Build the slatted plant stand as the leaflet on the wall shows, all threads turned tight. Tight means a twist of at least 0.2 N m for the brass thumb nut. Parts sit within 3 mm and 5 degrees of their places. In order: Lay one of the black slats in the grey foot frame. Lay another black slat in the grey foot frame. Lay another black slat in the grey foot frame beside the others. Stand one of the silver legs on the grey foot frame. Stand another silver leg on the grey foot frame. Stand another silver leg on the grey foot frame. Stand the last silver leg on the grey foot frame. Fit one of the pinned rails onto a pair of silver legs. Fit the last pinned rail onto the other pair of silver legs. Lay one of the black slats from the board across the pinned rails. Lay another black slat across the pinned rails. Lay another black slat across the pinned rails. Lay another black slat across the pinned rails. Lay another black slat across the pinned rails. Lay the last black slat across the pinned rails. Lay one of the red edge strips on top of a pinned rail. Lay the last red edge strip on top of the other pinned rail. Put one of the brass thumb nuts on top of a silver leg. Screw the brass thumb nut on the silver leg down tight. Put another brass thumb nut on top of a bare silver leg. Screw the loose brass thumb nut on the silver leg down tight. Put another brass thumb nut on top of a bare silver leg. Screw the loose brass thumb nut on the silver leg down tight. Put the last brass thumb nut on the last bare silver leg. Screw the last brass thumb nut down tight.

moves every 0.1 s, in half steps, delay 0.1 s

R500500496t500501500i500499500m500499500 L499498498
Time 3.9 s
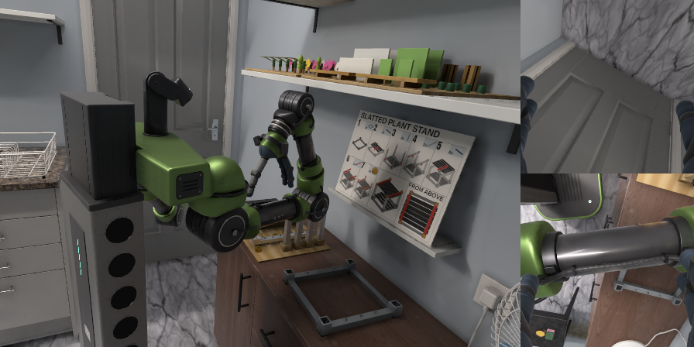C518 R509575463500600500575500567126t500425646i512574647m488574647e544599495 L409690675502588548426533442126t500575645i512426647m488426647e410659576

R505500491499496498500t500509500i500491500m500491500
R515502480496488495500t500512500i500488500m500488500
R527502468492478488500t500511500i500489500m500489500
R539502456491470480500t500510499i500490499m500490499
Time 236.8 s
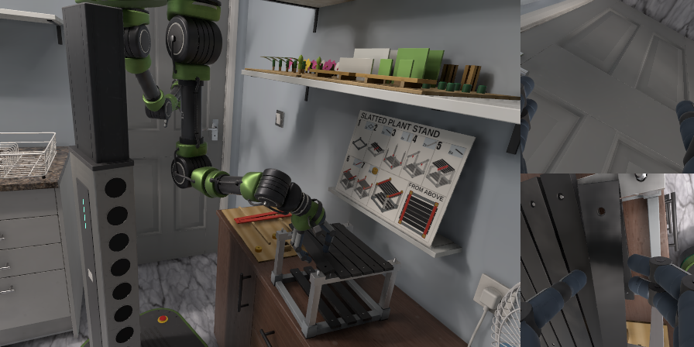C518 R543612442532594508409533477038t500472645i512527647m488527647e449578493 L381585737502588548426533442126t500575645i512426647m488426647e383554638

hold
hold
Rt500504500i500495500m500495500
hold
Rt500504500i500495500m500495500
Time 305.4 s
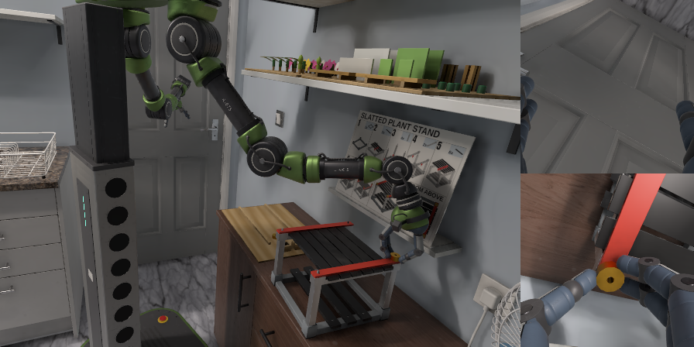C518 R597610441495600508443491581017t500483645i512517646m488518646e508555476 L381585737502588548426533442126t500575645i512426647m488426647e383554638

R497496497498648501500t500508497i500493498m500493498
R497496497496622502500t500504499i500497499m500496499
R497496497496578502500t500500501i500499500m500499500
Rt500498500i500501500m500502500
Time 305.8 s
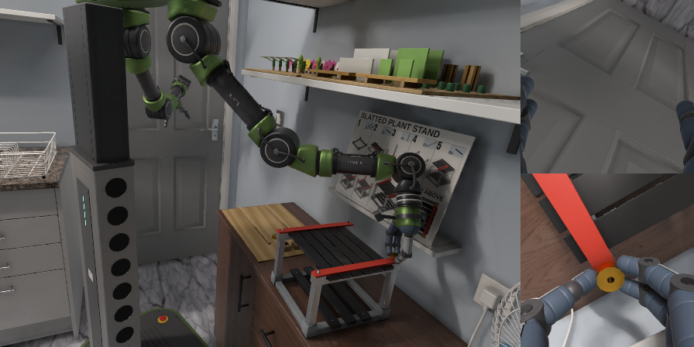C518 R597610441502600509519491598018t500483645i512517646m488518646e517547475 L381585737502588548426533442126t500575645i512426647m488426647e383554638

Rt500497500i500503500m500503500
R497498499500476500500t500497499i500504500m500504500
R497498499502428499500t500497500i500504500m500504500
R498500501502384499500t500497500
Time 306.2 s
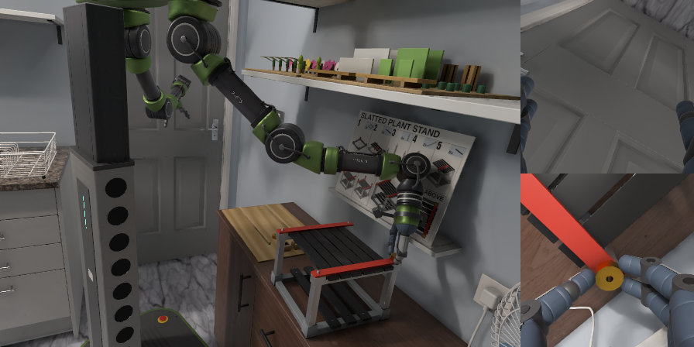C518 R597610441502600508525492597023t500480645i512520646m488520646e517547475 L381585737502588548426533442126t500575645i512426647m488426647e383554638

R500498500500360500500t500497501i500503500
R500498500499354498500t500503501i500495500m500495500
R499498498499352498500i500495500m500495500
R501498497498378496500t500505500
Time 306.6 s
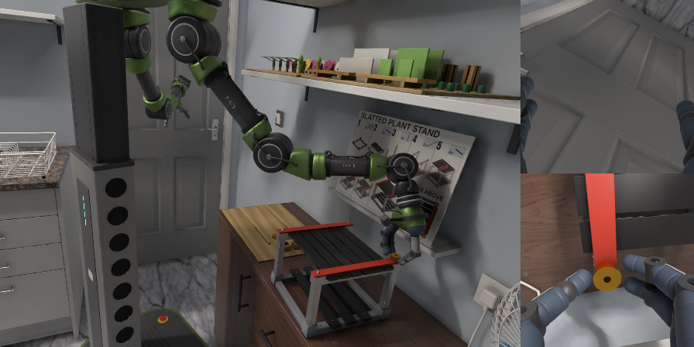C518 R597610442494600508444490582026t500478646i512521647m488521646e507556476 L381585737502588548426533442126t500575645i512426647m488426647e383554638

R501498497498424496500t500502499i500499500m500499500
R499498498499492498500t500506498i500497499m500497499
R497500497500562500500t500509496i500494497m500494497
R495498498500614500500
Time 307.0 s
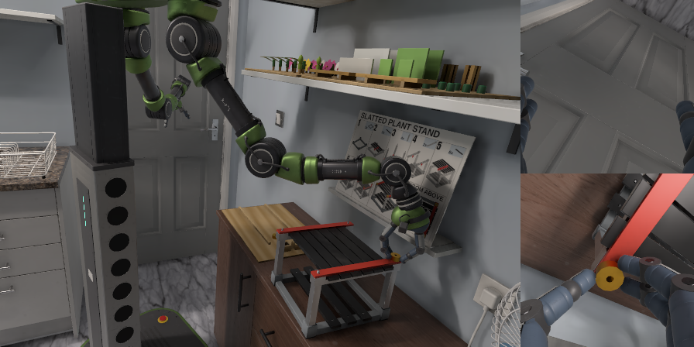C518 R598610441493600505418492556019t500482645i512518646m488518646e505557475 L381585737502588548426533442126t500575645i512426647m488426647e383554638

R495498498500640500500i500494498m500494498
R497496497498646501500t500509497i500492498m500492498
R497496497498648501500t500513495i500489497m500488497
R497496497496624502500t500507498i500494498m500494498
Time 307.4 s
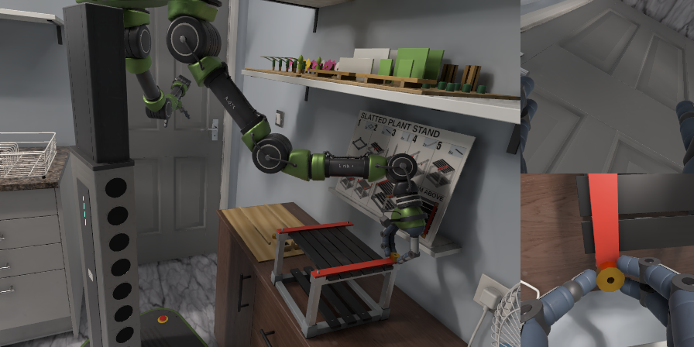C518 R597610441498600509472490596017t500483644i512517646m488518646e510553476 L381585737502588548426533442126t500575645i512426647m488426647e383554638

R497496497498578501500t500499500i500501500m500501500
R497496497t500498500i500502500m500502500
R497498497500510500500t500497500i500503500m500503500
Rt500497500i500504500m500503500
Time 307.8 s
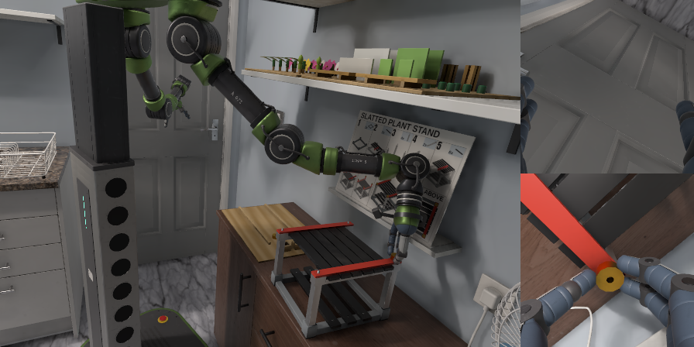C518 R597610441502600508526491596020t500481644i512518646m488519646e517547475 L382585737502588548426533442126t500575645i512426647m488426647e383554638

R497498499
Rt500498500m500502500
Rt500497500i500502500m500502500
R498498501500492500500i500502500
R498498501500450500500t500497501
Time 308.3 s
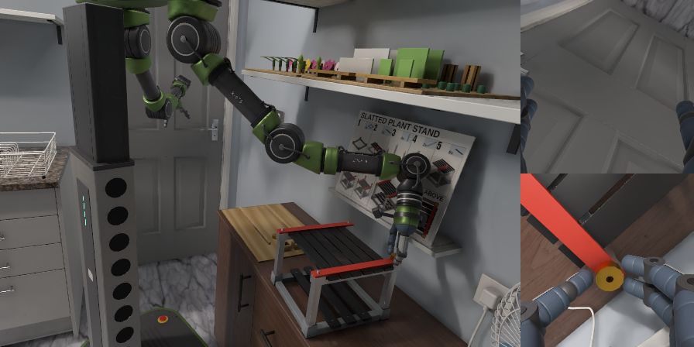C518 R597610441502600508527492596028t500477644i512522646m488522646e517546475 L381585737502588548426533442126t500575645i512426647m488426647e383554638

R500498500500404500500m500501501
R500498500500370500500
R499498498499358498500t500503500i500497500m500497500
R499498498499354498500t500505500i500496501m500495500
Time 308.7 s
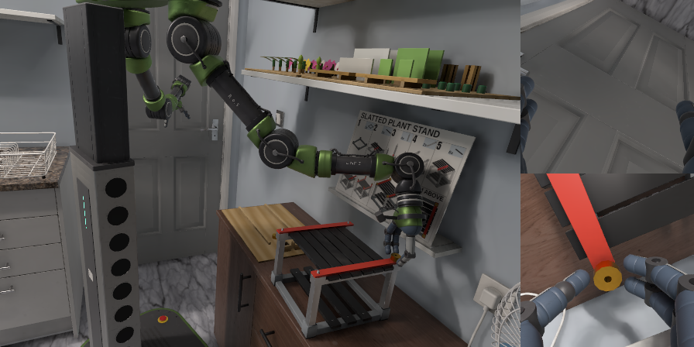C518 R598610441498600509484491598031t500475645i512523646m488524647e512552476 L381585737502588548426533442126t500575645i512426647m488426647e383554638

R500498500499360498500m500494500
R502498499499400498500t500505500i500496500
R499498498499454498500t500503499m500497499
R497500497499528498500t500509497i500493498m500493498
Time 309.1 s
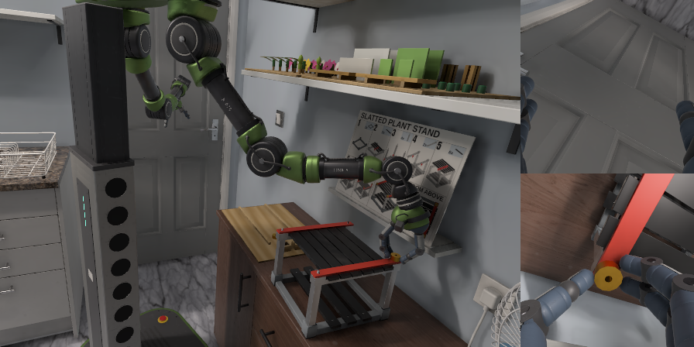C518 R598610442493600505418491557022t500480645i512519647m488518647e505557475 L381585737502588548426533442126t500575645i512426647m488426647e383554638

R495500498500590500500t500509497i500493498m500492498
R495498498500630500500t500506498i500495498m500494498
R497498497500644500500t500506498
R496498495498648501500
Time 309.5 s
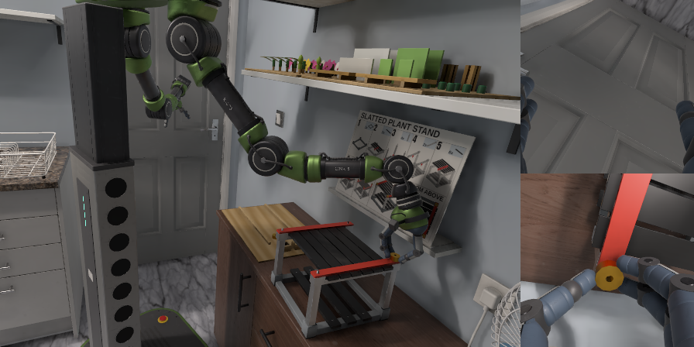C518 R597610442496600508452491587018t500482645i512517646m488516646e509554476 L381585737502588548426533442126t500575645i512426647m488426647e383554638

R497498497498640501500t500505499i500497499m500496499
R497496497496602502500t500502500i500499500m500499500
Rt500499500i500501500m500501500
R497498499498520501500t500498500i500502500m500502500
